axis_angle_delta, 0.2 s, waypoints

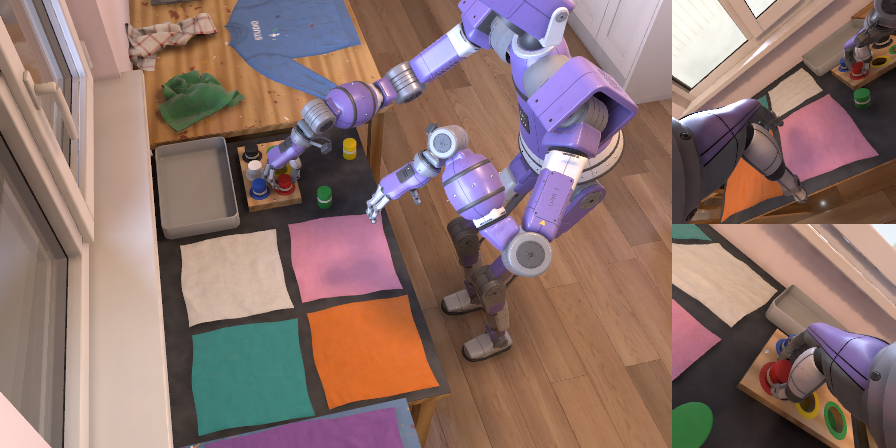R 634 -154 34, 0 0 -100, 100 0 0, 32, tips 15 23 124, 24 71 125, 6 70 125, -10 42 57. L 427 130 181, 0 0 -100, -100 0 0, 96, tips 15 12 123, 21 -106 124, 4 -106 125, -12 -107 122. Base. Camera 840 1077 1392, -17 -60 -78, -96 28 -1

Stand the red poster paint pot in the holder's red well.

right position: 0.0 0.0 -0.1; thumb: 0.0 -0.1 0.0; index: 0.0 0.0 0.0; middle: 0.0 0.0 0.0; ring: 0.0 0.0 0.0
left position: 0.0 0.0 0.0
